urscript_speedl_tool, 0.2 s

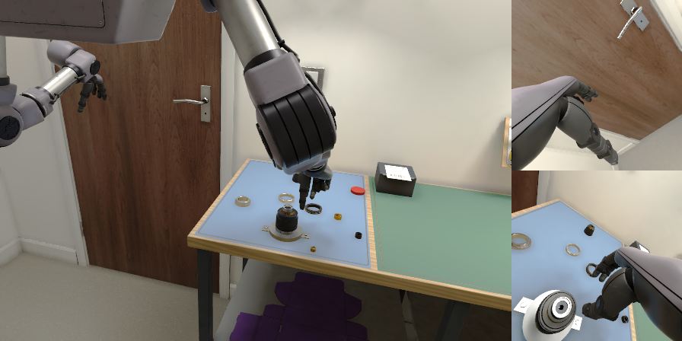R 160 452 854, -3 100 3, 38 -2 93, 52, tips 15 12 124, 23 79 125, 5 79 125, -11 40 65, -27 37 58. L -545 292 1187, -25 94 24, -23 18 -96, 96, tips 15 12 123, 26 -105 124, 5 -106 125, -16 -106 122, -40 -102 103. Base. Camera 544, 2 40 92, 100 -5 0

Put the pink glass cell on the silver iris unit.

speedl(in_tool([-0.155, 0.184, 0.067, 0.04, -0.08, 0.08]), a=5) # right
rq_move(120) # right
set_thumb([-0.001, 0.007, 0.000]) # right
set_index([0.000, 0.000, 0.000]) # right
set_middle([0.000, 0.000, 0.000]) # right
set_ring([0.000, 0.000, 0.000]) # right
set_little([0.000, 0.000, 0.000]) # right
speedl(in_tool([0.000, 0.000, 0.000, 0.00, 0.00, 0.00]), a=5) # left
rq_move(0) # left
set_thumb([0.000, 0.000, 0.000]) # left
set_index([0.000, 0.000, 0.000]) # left
set_middle([0.000, 0.000, 0.000]) # left
set_ring([0.000, 0.000, 0.000]) # left
set_little([0.000, 0.000, 0.000]) # left
set_base([0.000, 0.000, 0.00])
